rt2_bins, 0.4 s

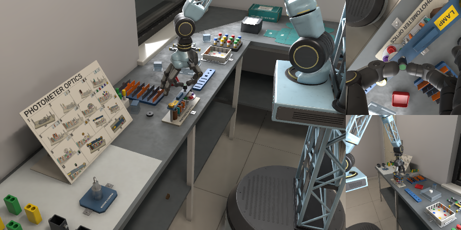R 552 1 115, -1 -1 -100, 87 50 -2, 11, tips 0 -19 158, 30 95 176, 0 15 161, -30 95 176. Base. Camera 255 1297 888, 22 -79 -58, -97 -25 -1

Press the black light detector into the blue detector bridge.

0 128 129 125 134 121 126 255 128 128 128 128 128 128 128 128 128 128 128 128 128 128 128
